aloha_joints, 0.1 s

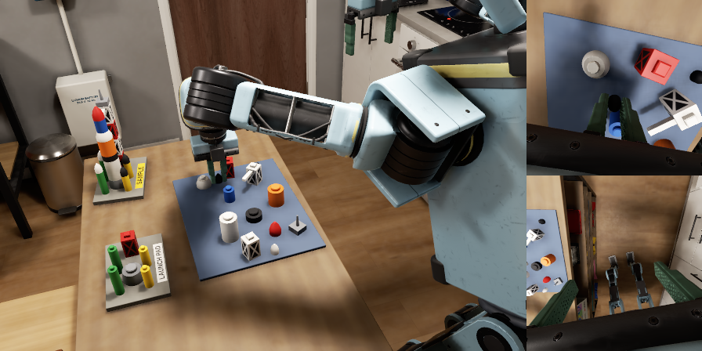R joints 121 8 -68 87 100 -114 83, 432 1 344, 0 0 -100, 0 -100 0, 110. L joints -52 133 43 83 108 -60 10, 539 389 52, 0 1 -100, -28 -96 -1, 18. Torso joints 460. Base. Camera -395 772 768, 71 -39 -58, -52 -85 -6
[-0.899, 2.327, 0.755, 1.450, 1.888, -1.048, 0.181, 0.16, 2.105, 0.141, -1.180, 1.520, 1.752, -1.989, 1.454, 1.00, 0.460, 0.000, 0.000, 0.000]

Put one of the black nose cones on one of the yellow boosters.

[-0.838, 2.225, 0.729, 1.470, 1.877, -1.089, 0.101, 0.00, 2.105, 0.141, -1.180, 1.520, 1.751, -1.989, 1.454, 1.00, 0.460, 0.000, 0.000, 0.000]
